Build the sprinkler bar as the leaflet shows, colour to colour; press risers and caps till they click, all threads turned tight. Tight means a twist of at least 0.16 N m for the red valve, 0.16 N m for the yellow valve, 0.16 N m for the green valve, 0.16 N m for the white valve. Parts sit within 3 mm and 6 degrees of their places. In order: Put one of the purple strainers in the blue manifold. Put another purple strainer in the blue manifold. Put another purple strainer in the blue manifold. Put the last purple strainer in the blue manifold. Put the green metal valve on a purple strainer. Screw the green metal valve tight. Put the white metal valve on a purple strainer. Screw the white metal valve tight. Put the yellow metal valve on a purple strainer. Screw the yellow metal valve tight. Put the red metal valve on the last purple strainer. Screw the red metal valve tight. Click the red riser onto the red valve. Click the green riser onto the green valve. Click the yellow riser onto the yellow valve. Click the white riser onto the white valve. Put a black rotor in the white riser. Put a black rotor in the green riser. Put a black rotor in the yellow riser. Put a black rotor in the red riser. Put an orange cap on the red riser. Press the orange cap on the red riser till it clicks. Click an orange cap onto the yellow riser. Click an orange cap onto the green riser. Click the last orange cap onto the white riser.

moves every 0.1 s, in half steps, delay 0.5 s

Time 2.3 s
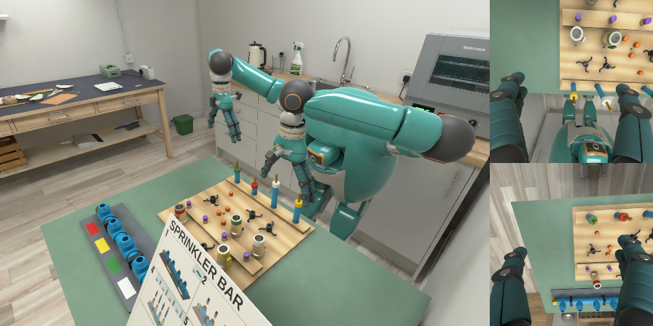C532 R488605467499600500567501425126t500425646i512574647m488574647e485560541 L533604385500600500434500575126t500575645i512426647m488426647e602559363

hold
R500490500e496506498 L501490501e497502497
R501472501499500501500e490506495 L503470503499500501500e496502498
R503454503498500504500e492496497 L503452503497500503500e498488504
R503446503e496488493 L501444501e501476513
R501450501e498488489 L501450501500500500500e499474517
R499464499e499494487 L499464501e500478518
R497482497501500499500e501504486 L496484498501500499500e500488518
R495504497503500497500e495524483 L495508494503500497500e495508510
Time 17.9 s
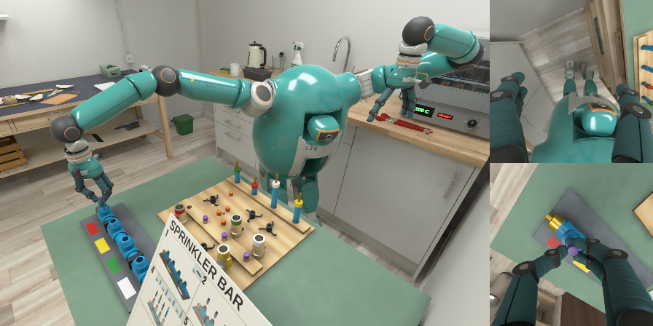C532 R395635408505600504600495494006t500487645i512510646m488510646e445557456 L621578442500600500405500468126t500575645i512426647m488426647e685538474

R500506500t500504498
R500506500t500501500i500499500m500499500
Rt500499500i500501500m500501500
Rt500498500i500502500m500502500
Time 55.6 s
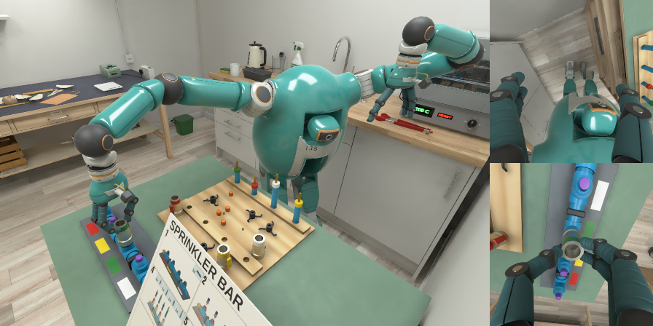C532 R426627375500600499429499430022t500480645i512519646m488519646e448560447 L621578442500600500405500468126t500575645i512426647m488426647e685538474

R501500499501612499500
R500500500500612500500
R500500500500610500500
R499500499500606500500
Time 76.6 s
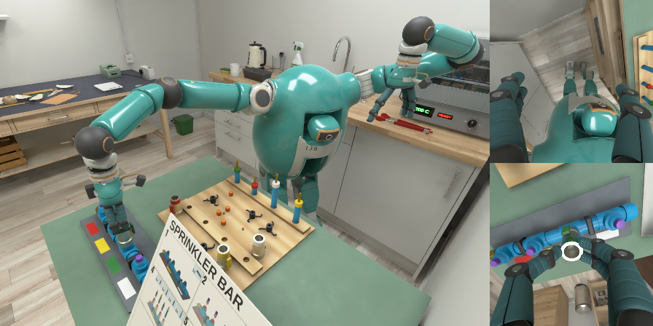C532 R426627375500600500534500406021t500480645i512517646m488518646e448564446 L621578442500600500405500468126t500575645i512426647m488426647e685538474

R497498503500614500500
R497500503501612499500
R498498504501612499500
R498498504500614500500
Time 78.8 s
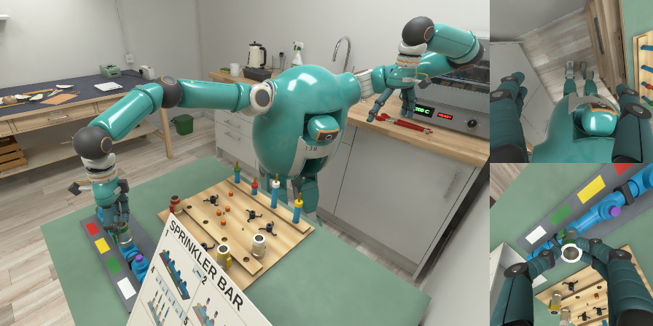C532 R425628375500600499486500599021t500478645i512513646m488519646e448563446 L621578442500600500405500468126t500575645i512426647m488426647e685538474

R500502500500424500500t500499500i500509500
R500500500500420500500i500503500m500502500
R500500500500420500500
R500502500500430500500i500499500e503496497
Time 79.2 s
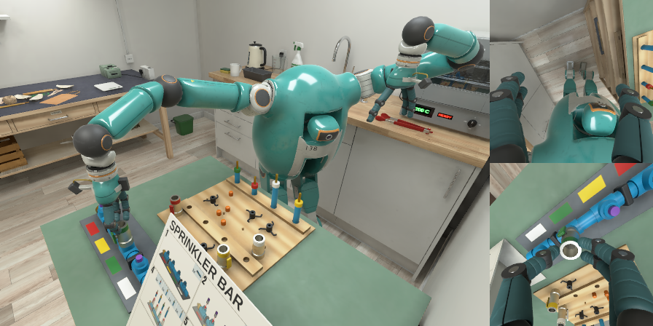C532 R426627375500600499475501597030t500474645i512519646m488522646e448562447 L621578442500600500405500468126t500575645i512426647m488426647e685538474

R500504500501446501500
R500500500500470500500
R500500500500490500500
hold
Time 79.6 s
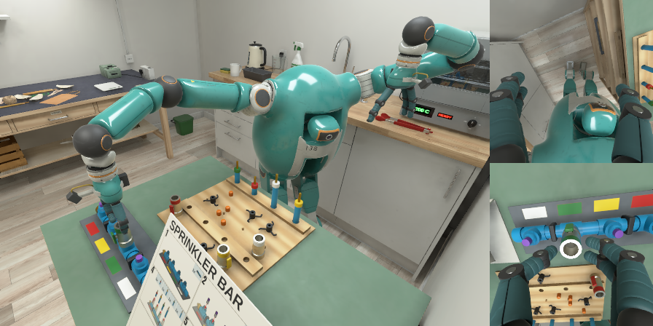C532 R426627375501600499426501568039t500471645i512528646m488526646e448563446 L621578442500600500405500468126t500575645i512426647m488426647e685538474

hold
R500502497
R499504496500500503500t500504500i500496500m500496500
Rt500505500i500495500m500495500
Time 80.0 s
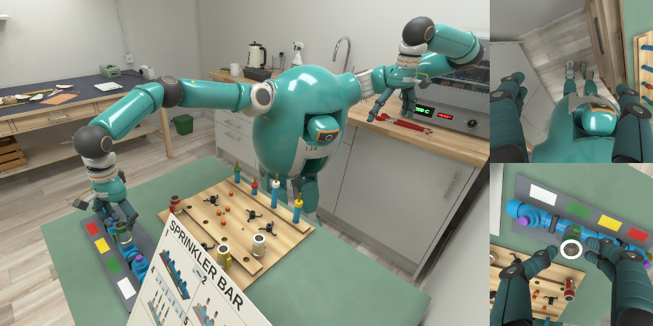C532 R426627375501600500408501540038t500472645i512527646m488527646e448563446 L621578442500600500405500468126t500575645i512426647m488426647e685538474

hold
Rt500505500i500495500m500495500
Rt500505500i500495500m500495500
Rt500499500m500495500
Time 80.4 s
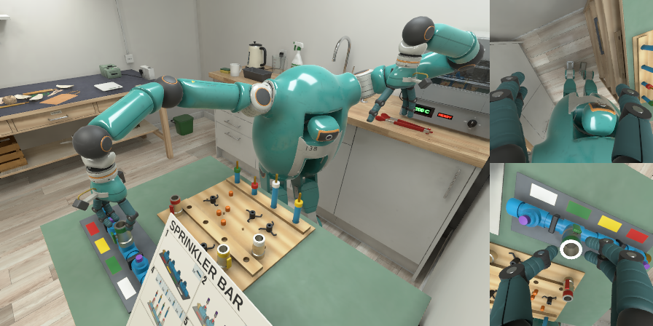C532 R426627374500600500408500540038t500472645i512527646m488527646e448563446 L621578442500600500405500468126t500575645i512426647m488426647e685538474

Rt500499500i500495500m500501500
Ri500495500m500501500
Ri500495500
Rt500507498i500496499m500494499
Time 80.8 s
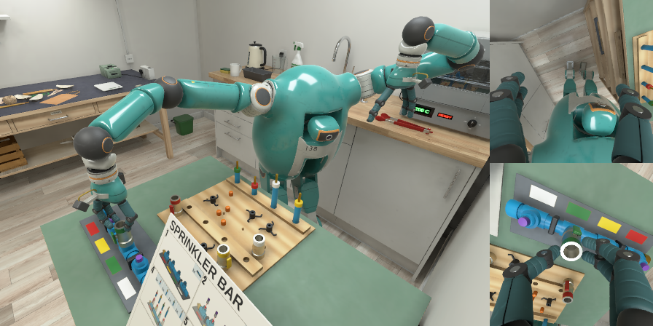C532 R426627374500600500408500539027t500477646i512522646m488521646e448563446 L621578442500600500405500468126t500575645i512426647m488426647e685538474

Rt500517494i500490496m500487496
Rt500523491i500484493m500482494
R500500500500504500500t500525489i500482492m500481493
R500500500500522500500t500527487i500479490m500479491
R500500500500544500500t500530485i500477489m500477490
R500500500500566500500t500526487i500480491m500479491
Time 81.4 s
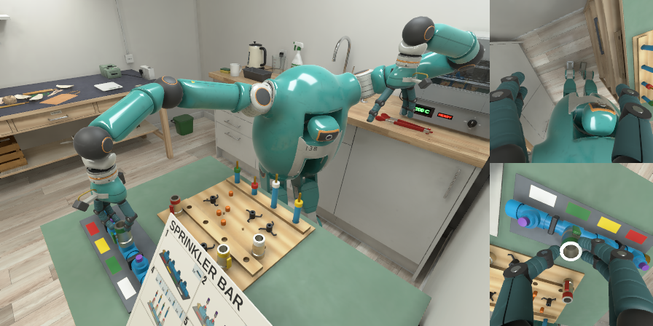C532 R426627374499600500408499540024t500477645i512517647m488520647e448563446 L621578442500600500405500468126t500575645i512426647m488426647e685538474

R501500501499578499500t500529485i500478490m500477490
R503500503500584497500t500532483i500477489m500473488
R507498505501584499500t500533482m500470486
R510498505501572499500i500483491
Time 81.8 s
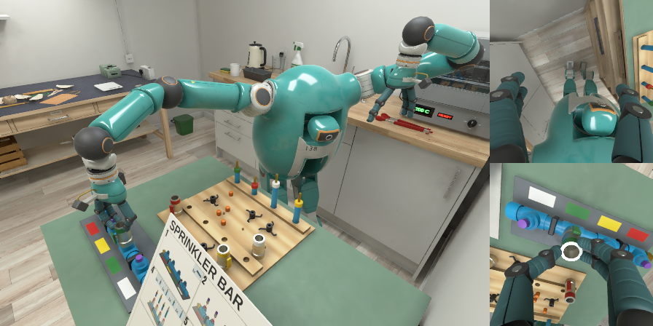C532 R426628374499600500413499550020t500479645i512516646m488518646e448563445 L621578442500600500405500468126t500575645i512426647m488426647e685538474

R512498505500558497500t500532482i500488494m500466484
R513502502500534497500t500531482i500500501m500462481
R513502502t500528485i500496499m500463483
Rt500529484i500495497m500462482
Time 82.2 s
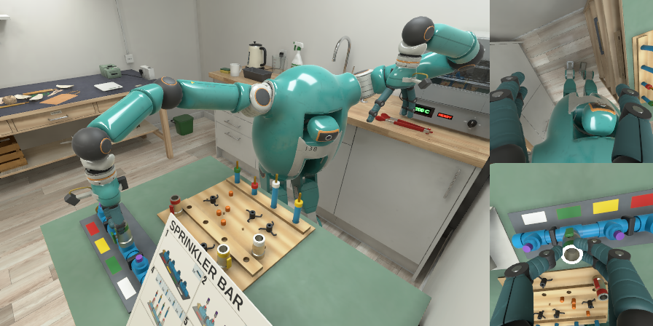C532 R424628373499600500455500589017t500480644i512509644m488521646e448564445 L621578442500600500405500468126t500575645i512426647m488426647e685538474

hold
Rt500522489i500498499m500471488
R514498504t500508497i500500501m500490497
R514496504t500499500i500502501m500501500
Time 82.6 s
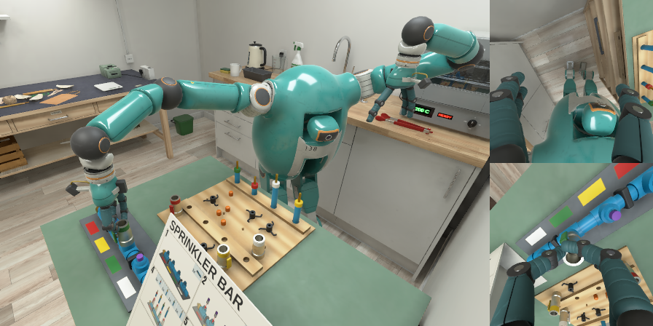C532 R424628374499600500487500599008t500484643i512495638m488523647e448564445 L621578442500600500405500468126t500575645i512426647m488426647e685538474

R513496502t500499500i500503501m500502500
R513494502500494497500t500498499i500505501m500504500
R513494502501476499500t500497499i500507501m500504500
R513494502500454500500t500491501i500526507m500506500
R511494504499434499500t500490502i500537509m500502500
R510496505501422499500t500495501i500542509m500499499
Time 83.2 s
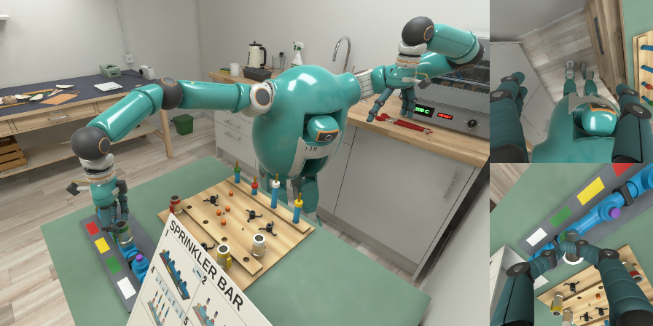C532 R424627374499600500489500599010t500481644i512493637m488524647e448563445 L621578442500600501405500468126t500575645i512426647m488426647e685538474

R505498509503418500500t500499501i500544508
R502500514503418500500i500545506
R502504514503428500500i500543504m500497499
R500502503499444501500i500501501m500499500
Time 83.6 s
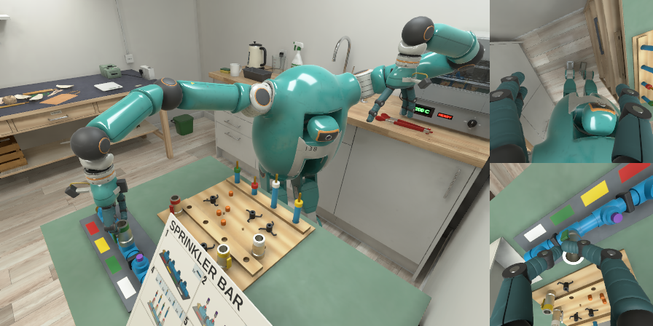C532 R425627373499600500472500596018t500477644i512497637m488528647e448563445 L621578442500600500405500468126t500575645i512426647m488426647e685538474

R500504497500468500500i500483501
Ri500479501
hold
hold
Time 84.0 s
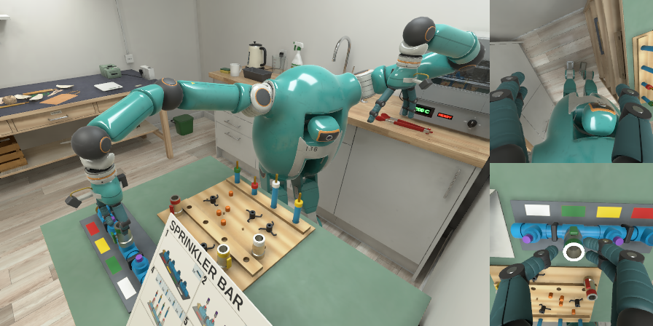C532 R426627374500600500419500558045t500472645i512541646m488528646e448563446 L621578442500600500405500468126t500575645i512426647m488426647e685538474

R501500501
Rt500504500i500495499m500496500
Rt500505500i500494499m500495500
Rt500505500i500494500
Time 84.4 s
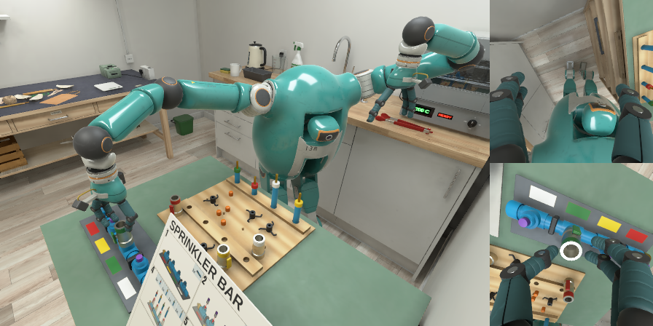C532 R426627374500600500409500541040t500472646i512531647m488527646e448563446 L621578442500600500405500468126t500575645i512426647m488426647e685538474

R500500500t500505500i500495500m500495500
Rt500503500i500495500m500495500
Rt500500499i500495500m500495500
Rt500499500i500495500m500501500
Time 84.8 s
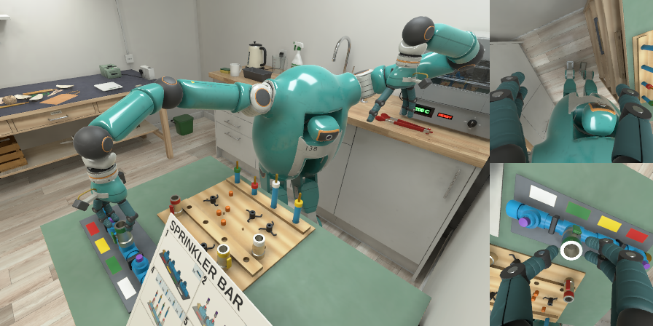C532 R426627374500600500409500541034t500474646i512526647m488526646e448563446 L621578442500600500405500468126t500575645i512426647m488426647e685538474

Rt500502500i500499500m500499500
Rt500517494i500491496m500489496
Rt500528488i500483493m500480493
R500500500500504500500t500524489m500482493
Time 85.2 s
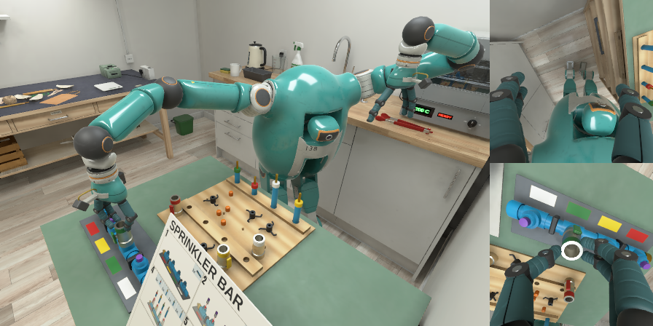C532 R426627374500600500409500541025t500477646i512519647m488521647e448563446 L621578442500600500405500468126t500575645i512426647m488426647e685538474

R500500500500524500500t500526488i500481492m500480492
R499500501500548500500
R499500501500570500500t500527487i500480492m500479492
R499500501500582500500t500530484i500478490m500476490
R501500504501578499500t500533481i500477489m500472487
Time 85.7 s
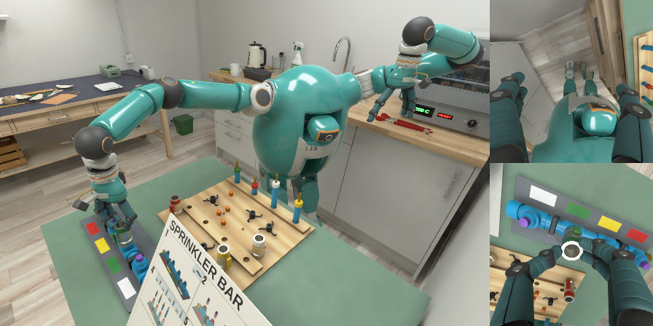C532 R426627374500600500409500541021t500480645i512518646m488519646e448563446 L621578442500600500405500468126t500575645i512426647m488426647e685538474

R507500505501562499500t500534480m500470486
R508498506501536499500i500483491m500469485
Rt500533481i500486493m500467485
Ri500495499m500466484
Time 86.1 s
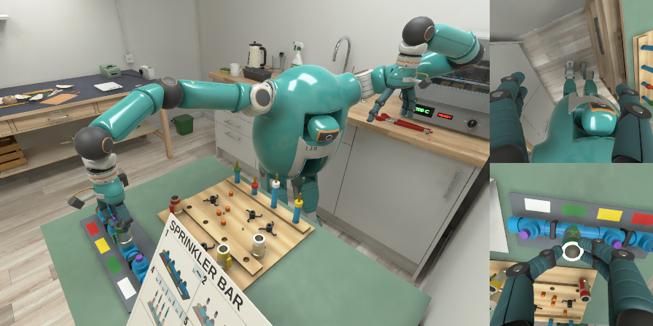C532 R425627374499600500432500574019t500480645i512514645m488520646e448564445 L621578442500600500405500468126t500575645i512426647m488426647e685538474

Ri500498500
R512502505501502499500
R512502505501512499500
R512502505500522497500
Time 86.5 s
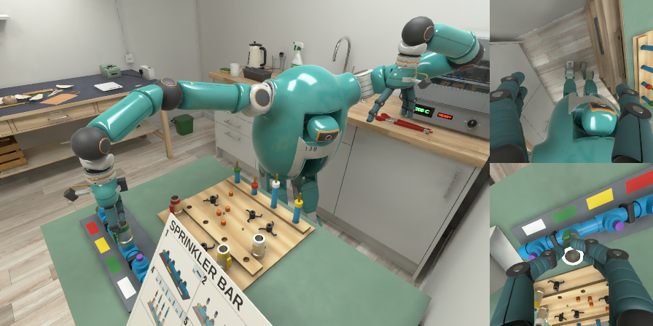C532 R424627374499600500463499593012t500483644i512503640m488521646e448564445 L621578442500600500405500468126t500575645i512426647m488426647e685538474

R512502505500526497500i500499500m500465483
R514502504500524497500
R513502502500516497500i500501501m500464482
hold
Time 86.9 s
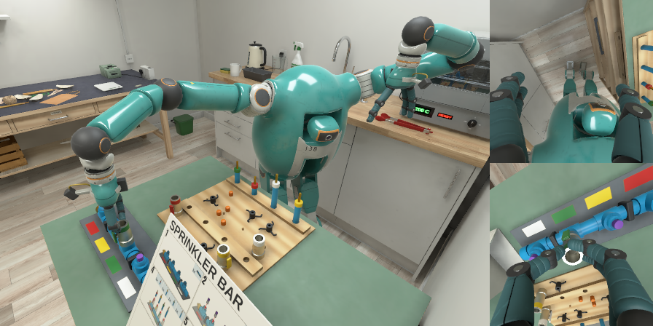C532 R424627374499600501466499594012t500483644i512503641m488522646e448564445 L621578442500600500405500468126t500575645i512426647m488426647e685538474

Ri500503502m500463481
hold
Rt500524488m500471488
R514500504t500509497i500501500m500489497
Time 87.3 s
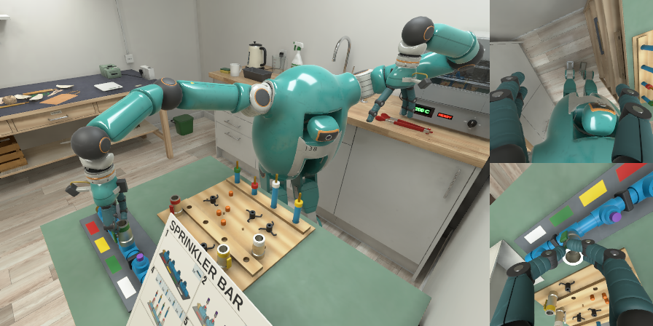C532 R424627374499600500483499598011t500484643i512501641m488523647e448564445 L621578442500600500405500468126t500575645i512426647m488426647e685538474

R514498504t500499500m500501500
Rt500498500i500502500m500502500
Rt500498499i500505501m500503500
Rt500498499i500507502m500504500
Rt500492500i500525506m500507500
Rt500489501i500532507m500503500
Rt500493501i500538507
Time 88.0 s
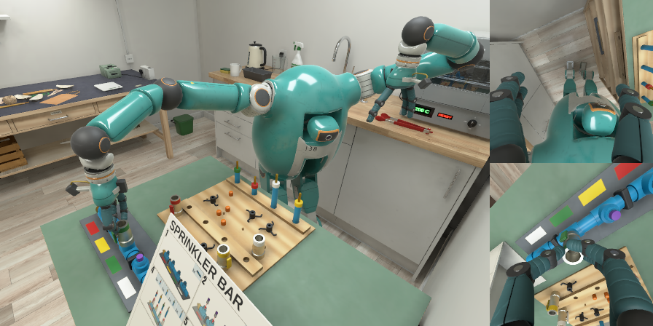C532 R424627374499600500484500599015t500480645i512501640m488524647e448564445 L621578442500600500405500468126t500575645i512426647m488426647e685538474

Rt500498501i500538506
Ri500515502
R500496500500498500500i500496500
R507478499500492500500i500489500
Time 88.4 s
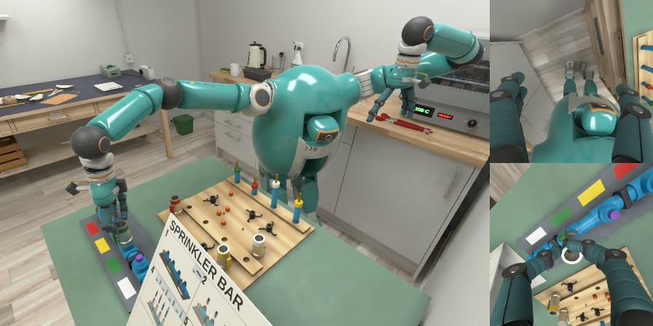C532 R424627374499600500484500599025t500475644i512505640m488529647e448563445 L621578442500600500405500468126t500575645i512426647m488426647e685538474

R521458500500482500500i500500499
R555466502500454500500t500499500i500496500m500501500
R589486501500426500500
R606504502500414500500
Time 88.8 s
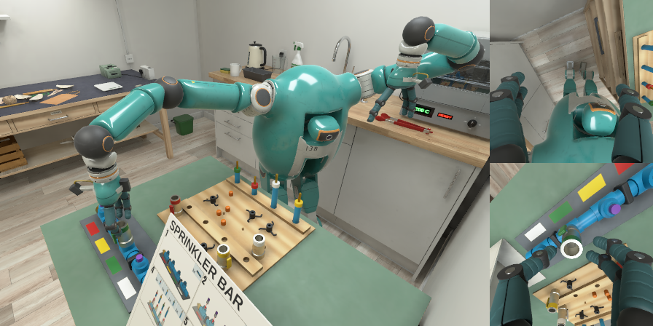C532 R426627375500600501484499599047t500470645i512540647m488529647e448563446 L621578443500600500405500468126t500575645i512426647m488426647e685538474

R606510502500412500500t500499500
R606514502501412499500
R605516501501412499500
R605518501500412500500
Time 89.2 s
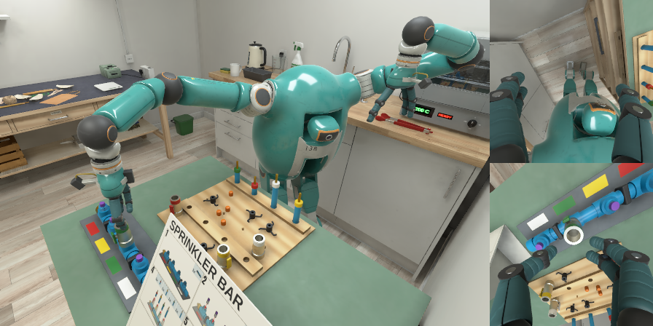C532 R435621375499600500459500591044t500470645i512533646m488529647e448558449 L621578442500600500405500468126t500575645i512426647m488426647e685538474

R603518502500412500500
R605518504501412499500e507524472
R605520504501414499500
R606518502501412499500
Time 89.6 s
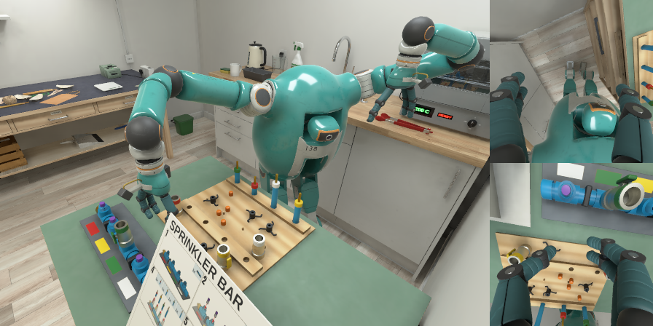C532 R458623375499600500411499545044t500469645i512530647m488530647e448558449 L621578442500600500405500468126t500575645i512426647m488426647e685538474

R603520502501412499500
R595518502499420499500
R588516503499426499500
R569510503501442499500
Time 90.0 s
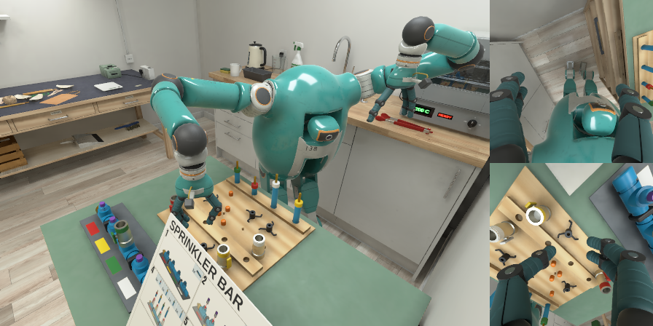C532 R479626376499600500401499487044t500469645i512530647m488530647e449562445 L621578442500600500405500468126t500575645i512426647m488426647e685538474

R549506502501460499500
R526504499500478500500
R507502499
hold
